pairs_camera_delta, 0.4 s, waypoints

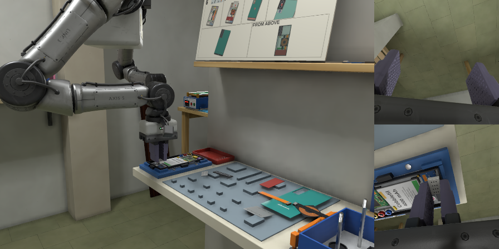R -81 89 862, -1 98 20, -86 9 -50, 13. L -140 -21 1381, -1 98 21, -11 -21 97, 94. Base. Camera 314, 1 -98 -21

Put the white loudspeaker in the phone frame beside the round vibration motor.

R: position x=-21 y=+1 z=+35 rotation rx=+0.3 ry=-6.2 rz=-1.3 grip=-3 | L: position x=+0 y=+0 z=+0 | base forward=+0 left=+0 turn_left=+0.0
